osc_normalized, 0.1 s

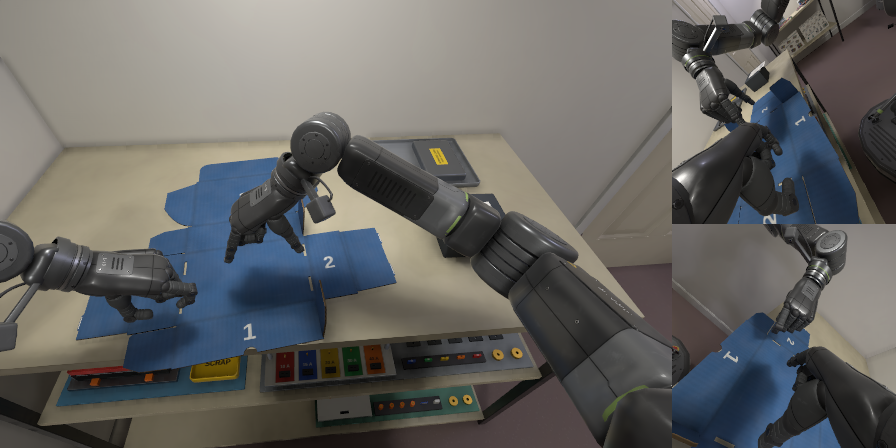R 482 18 83, 0 0 -100, 2 100 0, 72, tips 15 -12 123, 15 106 124, 6 44 75, -10 40 66, -22 39 59. L 423 175 49, 2 -10 -100, -9 99 -10, 21, tips 16 -22 109, 16 -72 109, 6 -44 73, -10 -40 65, -21 -39 59. Base. Head -13 42. Camera 120 -17 525, 66 -16 -73, -22 -98 2

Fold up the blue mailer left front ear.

[-0.005, 0.000, -0.075, 0.001, 0.000, 0.006, -0.50, 0.000, 0.000, 0.000, 0.000, 0.000, 0.000, 0.000, 0.000, 0.000, 0.000, 0.000, 0.000, 0.000, 0.000, 0.000, -0.048, 0.072, 0.006, -0.024, -0.002, 0.024, 0.38, 0.000, 0.000, 0.000, 0.000, 0.000, 0.000, 0.000, 0.000, 0.000, 0.000, 0.000, 0.000, 0.000, 0.000, 0.000, 0.000, 0.000, 0.000, 0.000, 0.000]
